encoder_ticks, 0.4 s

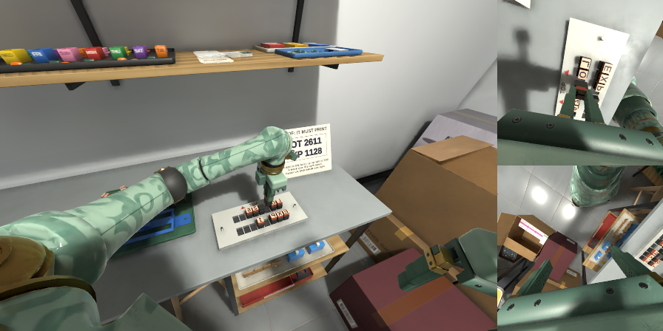R joints 109 55 -80 138 -114 121 -137, 328 -199 1057, -1 0 -100, 0 100 0, 110. L joints 66 24 -55 92 114 -140 -117, 517 135 904, 0 0 -100, -70 -71 0, 17. Torso joints 299. Base. Head 26 40. Camera 158 37 1344, 69 33 -64, 43 -90 0
3286,2669,1138,3613,754,3426,491,110,2803,2317,1421,3096,3340,456,722,17,299,0,0,2048,2341,2504

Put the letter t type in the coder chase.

3286,2669,1138,3613,754,3426,491,110,2762,2305,1438,3084,3278,479,682,0,299,0,0,2048,2340,2505
